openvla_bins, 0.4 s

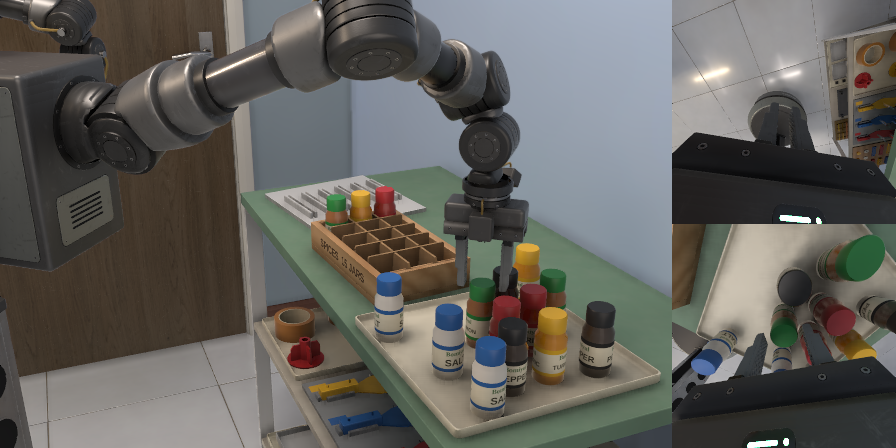R 214 80 1110, 2 93 36, 93 11 -34, 50. L -516 -156 1646, 2 93 37, 99 4 -15, 16. Base. Camera 1375, -2 -93 -36

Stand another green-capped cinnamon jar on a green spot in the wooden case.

128 137 130 128 128 128 116 128 128 128 128 128 128 38 128 128 128
